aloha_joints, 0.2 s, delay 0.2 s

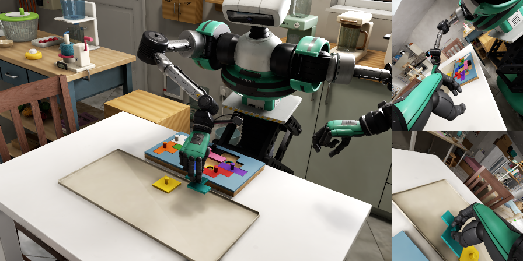R joints 112 16 -112 96 54 -59 85, 566 60 78, 6 2 -100, 98 20 6, 7, tips 15 35 124, 24 56 125, 6 57 126, -10 40 63, -21 40 57. L joints 108 114 -97 115 140 -80 -83, 323 363 161, 4 -28 -96, -18 94 -29, 26, tips 15 -26 124, 24 -67 125, 6 -67 126, -9 -40 66, -21 -39 59. Torso joints 175. Base. Camera 1394 571 737, -75 -47 -46, -55 84 3
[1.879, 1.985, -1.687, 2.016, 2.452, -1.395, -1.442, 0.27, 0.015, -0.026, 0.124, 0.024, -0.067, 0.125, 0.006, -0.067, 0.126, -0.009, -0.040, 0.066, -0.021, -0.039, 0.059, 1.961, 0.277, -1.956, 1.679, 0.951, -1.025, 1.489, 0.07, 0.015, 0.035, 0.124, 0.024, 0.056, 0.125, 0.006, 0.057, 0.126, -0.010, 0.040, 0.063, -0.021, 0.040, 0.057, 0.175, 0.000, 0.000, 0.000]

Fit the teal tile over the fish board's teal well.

[1.879, 1.985, -1.686, 2.015, 2.452, -1.396, -1.442, 0.27, 0.015, -0.027, 0.124, 0.023, -0.067, 0.125, 0.006, -0.067, 0.126, -0.009, -0.041, 0.066, -0.021, -0.039, 0.059, 2.067, 0.334, -1.921, 2.024, 0.953, -1.213, 1.670, 0.00, 0.015, 0.038, 0.124, 0.023, 0.055, 0.125, 0.006, 0.054, 0.125, -0.010, 0.040, 0.063, -0.021, 0.040, 0.057, 0.174, 0.000, 0.000, 0.000]
